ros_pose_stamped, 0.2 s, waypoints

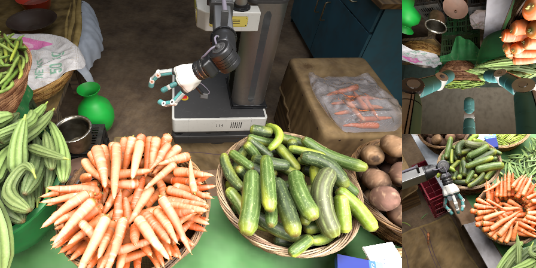R 290 710 368, 80 -10 -59, 40 82 41, 51, tips 0 -34 147, 29 17 147, -29 17 147. Camera 217 1471 991, -6 -67 -74, -100 6 3
pose: {position: {x: 0.2899, y: 0.7101, z: 0.3681}, orientation: {x: 0.283, y: 0.844, z: 0.091, w: 0.446}}
gripper: {position: 0.0514}
thumb: {thumb_x: 0.0000, thumb_y: -0.0338, thumb_z: 0.1469}
index: {index_x: 0.0293, index_y: 0.0168, index_z: 0.1465}
middle: {middle_x: -0.0288, middle_y: 0.0171, middle_z: 0.1471}

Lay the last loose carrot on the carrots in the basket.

finished: true
